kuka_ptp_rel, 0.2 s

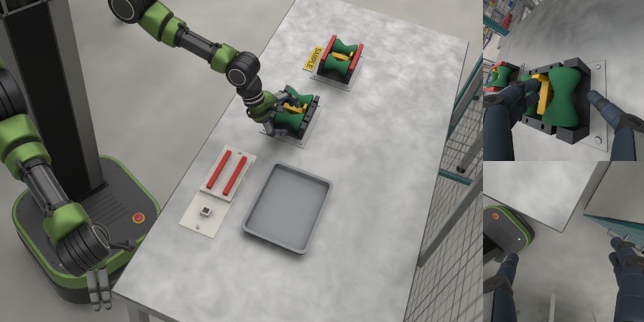R joints 4 33 48 20 -114 30, 596 -222 94, 4 1 -100, 84 -54 3, 126, tips 0 -75 146, 12 74 147, -12 74 147. L joints 22 -3 84 4 -53 69, 502 466 60, 31 73 -61, 34 -68 -65, 68, tips 0 43 146, 12 -42 146, -12 -42 147. Torso joints 816. Base. Camera 1127 -413 1173, -41 47 -78, 67 74 9

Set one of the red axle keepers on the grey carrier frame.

L: PTP_REL {A1 -2.56, A2 -0.91, A3 3.79, A4 0.08, A5 -2.33, A6 2.77}
L: GRIP(73.6)
